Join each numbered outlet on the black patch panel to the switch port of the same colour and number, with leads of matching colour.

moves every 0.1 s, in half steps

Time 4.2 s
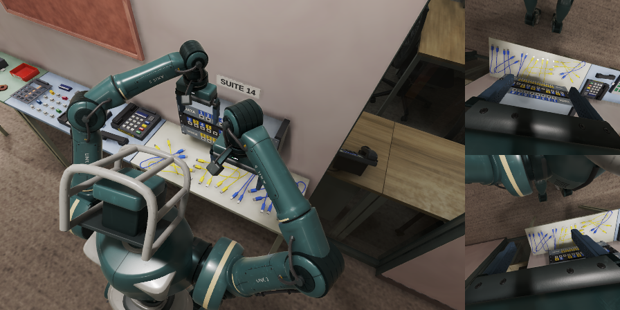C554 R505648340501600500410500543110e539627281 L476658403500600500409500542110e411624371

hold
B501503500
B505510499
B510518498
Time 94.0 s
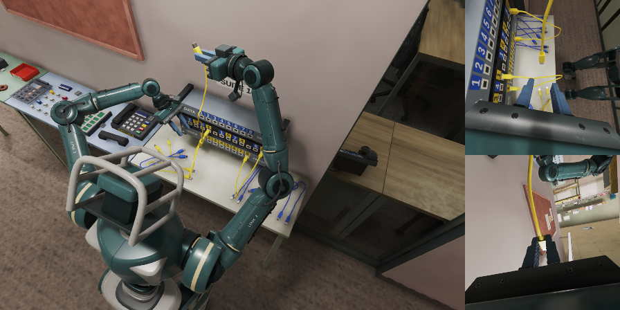C554 R478614424427518565434499425013e534666348 L456714433552581472443509418034e360676417

R501438506513500514500 L534502488479472497500e505518511
R500468504508500507500 L530502488483478497500
L523500489488486497500
L513500494495492498500
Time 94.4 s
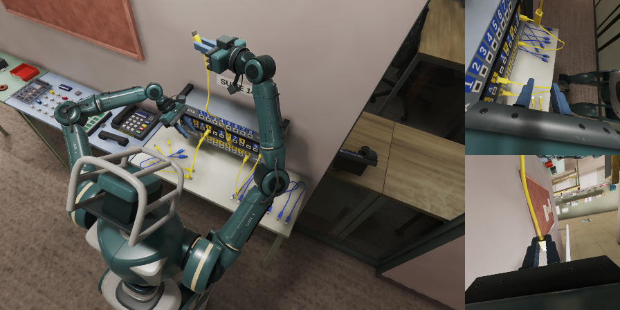C554 R478608425426512566434500425013e531664349 L462714431558576471456500410034e361679418

R500500500
R500500500 L498500501500500500500
hold
L500500500
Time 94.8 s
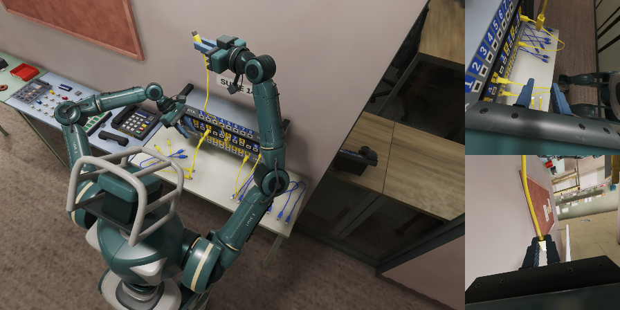C554 R478608425426512566434500425013e531664348 L462714431558576472456500410034e361679418

hold
hold
hold
hold
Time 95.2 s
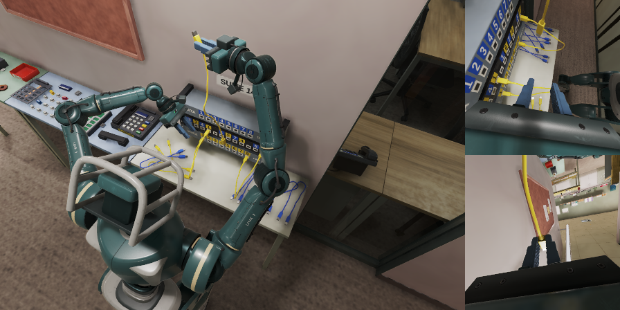C554 R478608425426512566434500425013e531664349 L462714431558576472456500410034e361679418

hold
hold
hold
hold
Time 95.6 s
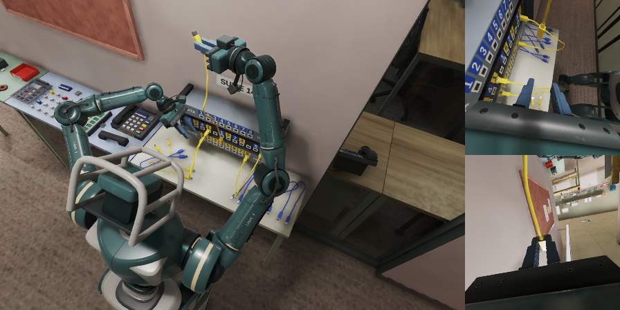C554 R478608425426512566434500425013e531664348 L462714431558576472456500410034e361679418

hold
hold
hold
hold
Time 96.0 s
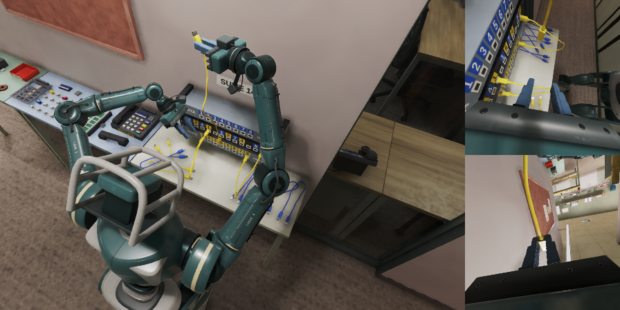C554 R478608425426512566434500425013e531664348 L462714431558576472456500410034e361679418

hold
hold
hold
hold
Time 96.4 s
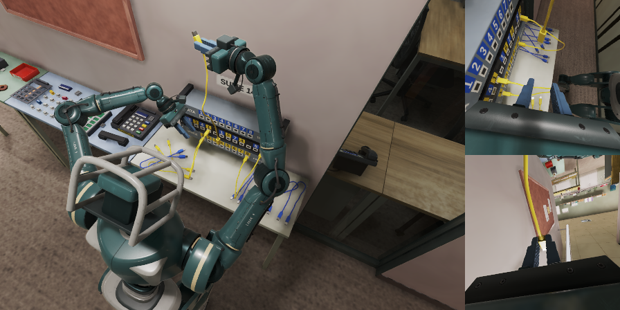C554 R478608425426512566434500425013e531664348 L462714431558576472456500410034e361679418

hold
hold
hold
hold
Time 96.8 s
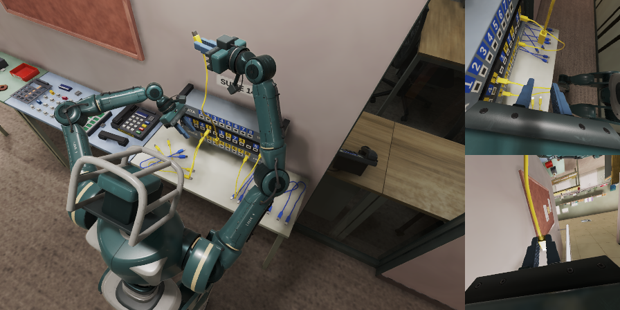C554 R478608425426512566434500425013e531664348 L462714431558576472456500410034e361679418

hold
hold
hold
hold
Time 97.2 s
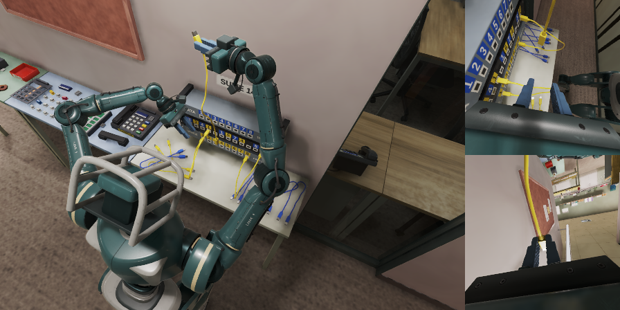C554 R478608425426512566434500425013e531664349 L462714431558576472456500410034e361679418

hold
hold
hold
hold
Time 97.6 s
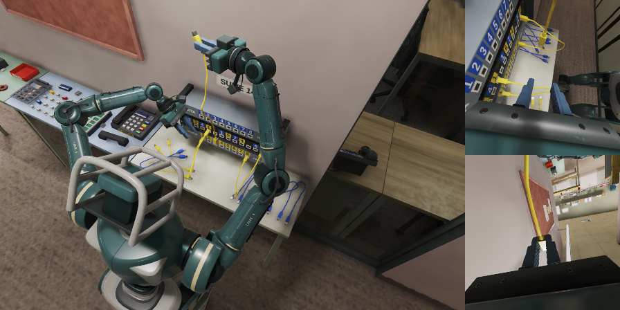C554 R478608425426512566434500425013e531664349 L462714431558576472456500410034e361679418

hold
hold
hold
hold
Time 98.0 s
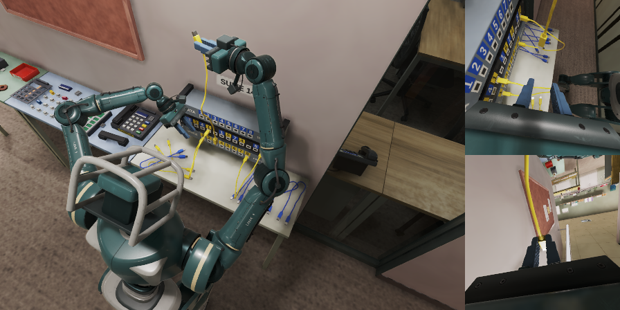C554 R478608425426512566434500425013e531664349 L462714431558576472456500410034e361679418

hold
hold
L519502498502502499500
L539504494503508496500
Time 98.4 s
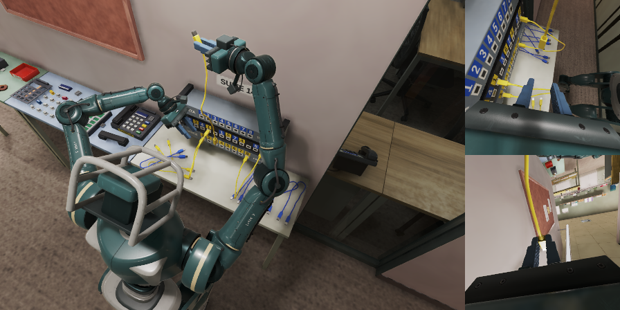C554 R478608425426512566434500425013e531664349 L465715430558576471455501411034e362678419

L564506489503516492500e552518526
L575506486505522487500
L566506481504518489500
L545502478504510494500
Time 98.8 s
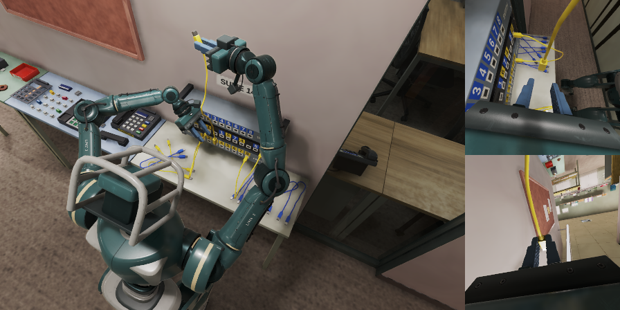C554 R478609425426512566434500425013e531664348 L479716427559573466444506418034e374682423

L522500485501504497500
L508500494
hold
hold
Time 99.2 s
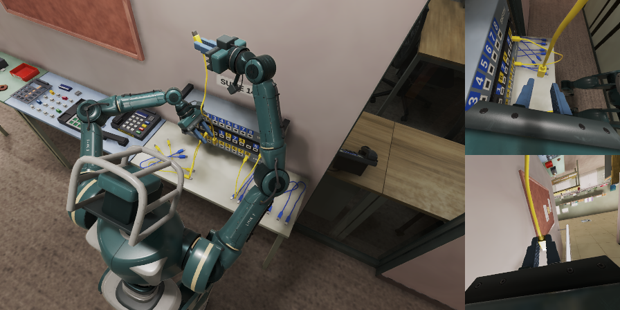C554 R478609425426512566434500425013e531664349 L481716426559573465443507418034e376682424

hold
L509500500
L520500499
L528500493e526508507
